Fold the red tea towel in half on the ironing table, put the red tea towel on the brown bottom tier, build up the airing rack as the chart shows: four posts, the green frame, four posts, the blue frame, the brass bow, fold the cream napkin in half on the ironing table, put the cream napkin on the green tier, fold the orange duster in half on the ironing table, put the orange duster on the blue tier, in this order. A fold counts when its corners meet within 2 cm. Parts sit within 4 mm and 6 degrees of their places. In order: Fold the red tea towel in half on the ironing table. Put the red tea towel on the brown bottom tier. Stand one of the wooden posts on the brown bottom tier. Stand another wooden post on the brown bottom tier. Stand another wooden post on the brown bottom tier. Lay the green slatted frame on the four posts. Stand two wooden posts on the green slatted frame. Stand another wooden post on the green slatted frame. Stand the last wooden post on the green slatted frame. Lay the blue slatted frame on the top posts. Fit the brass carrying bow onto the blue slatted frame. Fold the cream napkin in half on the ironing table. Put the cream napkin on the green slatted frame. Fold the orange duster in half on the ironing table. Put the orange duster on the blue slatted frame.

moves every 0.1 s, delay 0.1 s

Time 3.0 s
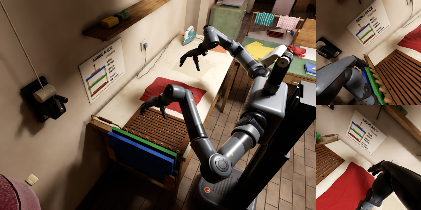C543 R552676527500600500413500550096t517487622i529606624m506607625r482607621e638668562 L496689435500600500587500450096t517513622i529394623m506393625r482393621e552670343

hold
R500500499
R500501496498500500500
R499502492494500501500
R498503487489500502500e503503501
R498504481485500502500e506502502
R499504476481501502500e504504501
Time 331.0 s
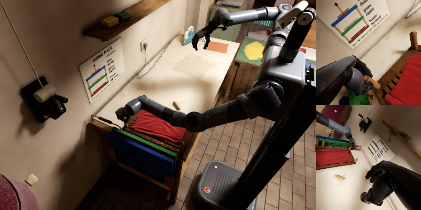C543 R571655551500600500401500490040t517519624i526575625m506575625r485575621e684604554 L448733465499600504577503436010t515465623i525439624m506439625r486458556e543672403

hold
L500500499500500501500
hold
L500499500500500501500
L500498500499500502500
L500498500
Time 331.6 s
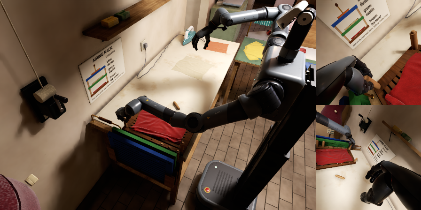C543 R571655551500600500401500490040t517519624i526575625m506575625r485575621e684604554 L448733464497600504577504436010t515465623i525439624m506439625r486458556e544673401

L500499500
L500499500500500501500
hold
L500500500t506473489
hold
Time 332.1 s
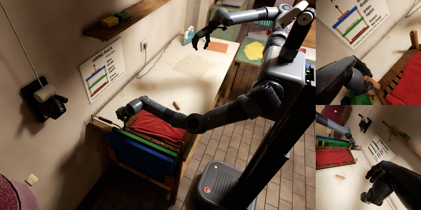C543 R571655551500600500401500490040t517519624i526575625m506575625r485575621e684604554 L448733464495600503577505436010t515465623i525439624m506439625r486458556e544673401

hold
hold
L500501500
hold
L500502500
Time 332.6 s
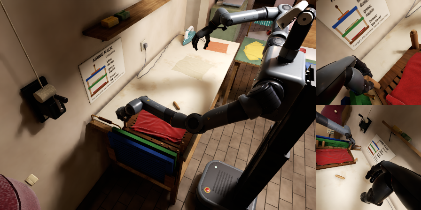C543 R571655551500600500401500490040t517519624i526575625m506575625r485575621e684604554 L448733464495600503577505436010t517465623i525439624m506439624r486458556e544673401

L501502500
L501502500
L500502499
L500502500
L500502500
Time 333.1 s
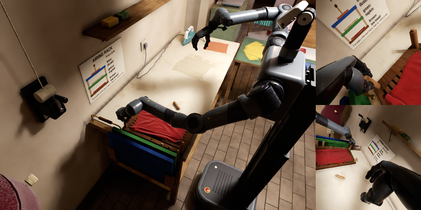C543 R571655551500600500401500490040t517519624i526575625m506575625r485575621e684604554 L448734464495600503577505436010t517465623i525439624m506439624r486458556e544673402

L500502500
L500502500
hold
L500501500
L500502500
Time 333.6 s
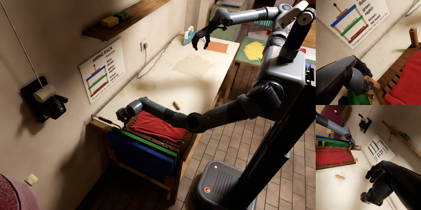C543 R571655551500600500401500490040t517519624i526575625m506575625r485575621e684604554 L448735464495600503577505436010t517465623i525439624m506439624r486458556e544673402

L500502500t503473488i499515494m500513494
L500502499
L500503499
L500504499
L500500500
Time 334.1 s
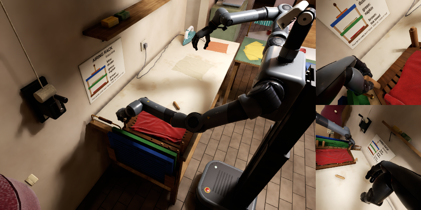C543 R571655551500600500401500490040t517519624i526575625m506575625r485575621e684604554 L448735464495600503577506436010t516465623i525439624m506439624r486458556e544673403

hold
hold
hold
hold
hold
Lt503481493i499511496m500509496
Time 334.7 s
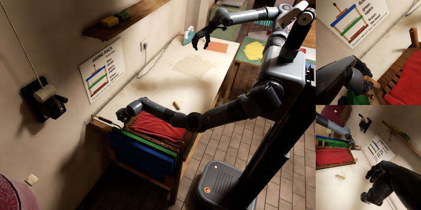C543 R571655551500600500401500490040t517519624i526575625m506575625r485575621e684604554 L448735464495600503577505436010t516465623i525439624m506439624r486458556e544673403

Lt501494498i500503499m500503499
L501500499t500501500i500499500m500499500
Lt500501500i500499500m500499500
Lt500501500i500498500m500498500
Lt500502500i500498500m500498500
Lt500507500i501493500m500494500r500501502
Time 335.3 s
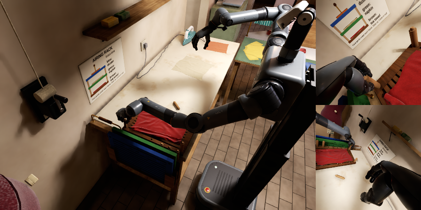C543 R571655551500600500401500490040t517519624i526575625m506575625r485575621e684604554 L448735464495600503577505436015t516468624i525437624m506437625r486458556e544674402

Lt500508500i501493500m500494500r500501505
Lt500505500i500496500m500496500r500501505
Li500501500m500499500r500501505
Li500502500r500501505
Lt501500500i500501500r500501505
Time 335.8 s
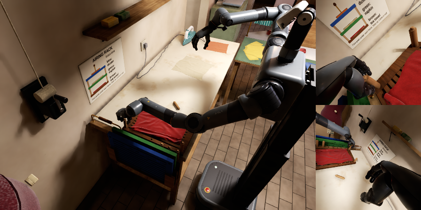C543 R571655551500600500401500490040t517519624i526575625m506575625r485575621e684604554 L448736464495600503577505436028t516475624i526431624m506431625r487459562e544674402

hold
hold
L500493500r500500501
L500485500
L500478500
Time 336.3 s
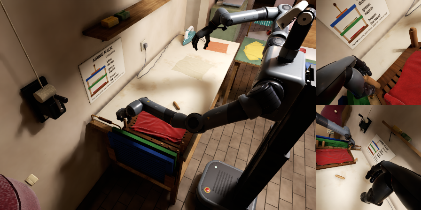C543 R571655551500600500401500490040t517519624i526575625m506575625r485575621e684604554 L448733464495600503577506436027t517475624i525432624m506431625r487460566e544674401

L500474500
L501472497
L503475495500503499500
L505481493499507499500
L506486492499511499500
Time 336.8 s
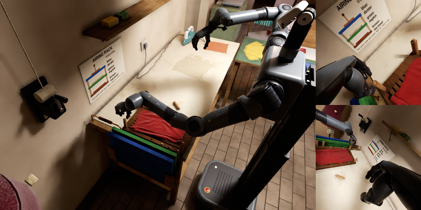C543 R571655551500600500401500490040t517519624i526575625m506575625r485575621e684604554 L449720463496600503575505434027t517475624i525432624m506431625r487460567e543672395

L507489490499513498500
L508490489499514498500
L509492488499514498500
L509493486499513498500
L509495486499511499500
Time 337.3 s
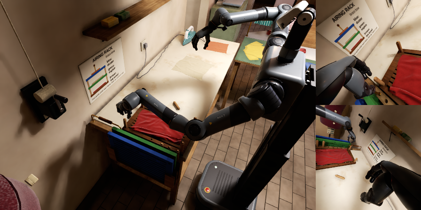C543 R571655551500600500401500490040t517519624i526575625m506575625r485575621e684604554 L453715458498600501558502419027t517475624i525432624m506431625r487460567e542670389

L509498487499510499500
L508499490500508499500
L505499493500505499500
L503500496
L501500499500501499500
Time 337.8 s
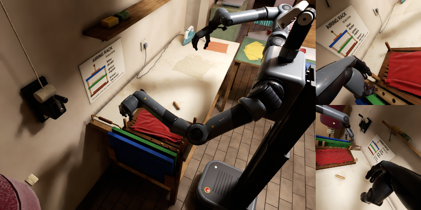C543 R571655551500600500401500490040t517519624i526575625m506575625r485575621e684604554 L457713451499600500544501410027t517475624i525432624m506431625r487460567e543670383

L500500500
hold
hold
Lt500504501i500494502m500498500r500500501
Lt499515502i502483503m500488502r500501513
Lt500526501i503470501m500477502r500489538
